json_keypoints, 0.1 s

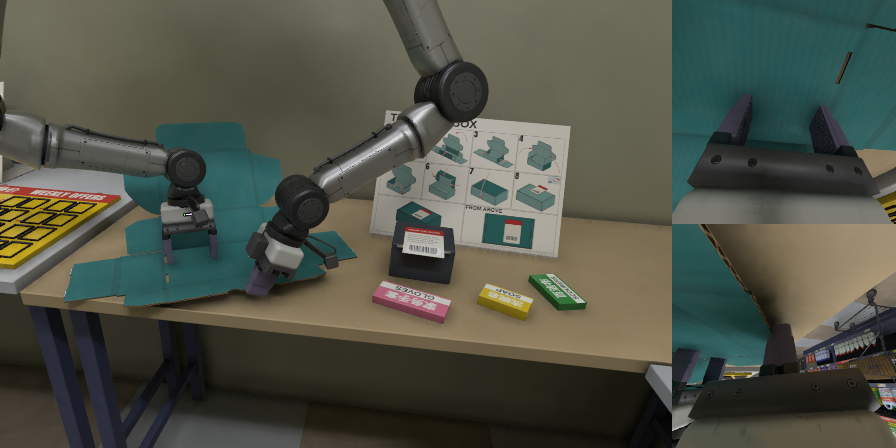R -109 -94 27, -9 43 -90, -96 -29 -4, 0. L 38 42 18, -17 -4 -98, -22 98 0, 72. Base. Camera -770 -122 457, 90 -14 -42, -13 -99 5
{"right": {"points": [-98.0, -145.7, 134.5, -99.5, -90.7, 27.4, -118.6, -96.4, 26.6]}, "left": {"points": [58.4, 46.3, 135.9, 28.1, 86.6, 17.8, 48.3, -3.1, 17.7]}, "base": [0.0, 0.0, 0.000]}

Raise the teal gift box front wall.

{"right": {"points": [-114.6, -136.6, 144.3, -94.7, -87.4, 36.2, -113.4, -93.1, 32.0]}, "left": {"points": [56.9, 47.5, 127.8, 25.1, 87.7, 9.9, 44.1, -2.2, 10.0]}, "base": [0.0, 0.1, 0.000]}
